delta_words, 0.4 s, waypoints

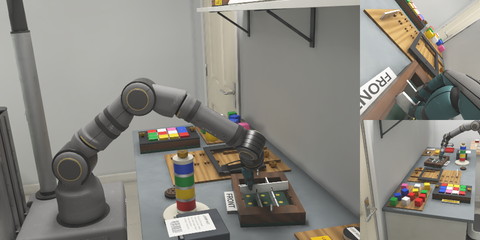R 178 523 1029, 12 99 9, 6 -9 99, 0, tips 12 32 104, 18 44 105, 3 45 105. Base. Camera 1493, -2 28 96, 100 7 0

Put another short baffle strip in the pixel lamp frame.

R down 4 tipleft 3 close 1t501507497i499496499m500497499 B500500500
